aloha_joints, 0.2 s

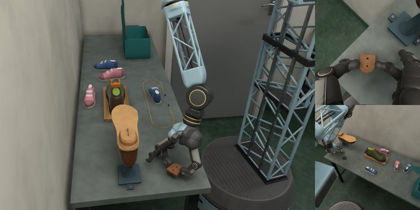R joints -2 93 34 94 37 -34 16, 634 358 29, 34 21 -92, 53 -85 0, 37, tips 0 -32 158, 30 95 176, 0 29 160, -30 108 170. Torso joints 869. Camera 965 1056 818, -28 -78 -56, -95 32 4
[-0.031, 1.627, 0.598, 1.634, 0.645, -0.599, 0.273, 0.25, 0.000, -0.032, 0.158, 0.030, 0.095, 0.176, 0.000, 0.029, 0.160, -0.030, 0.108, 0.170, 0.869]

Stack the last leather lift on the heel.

[-0.024, 1.606, 0.603, 1.654, 0.651, -0.595, 0.274, 0.15, 0.000, -0.027, 0.156, 0.030, 0.095, 0.176, 0.000, 0.021, 0.157, -0.030, 0.104, 0.173, 0.869]
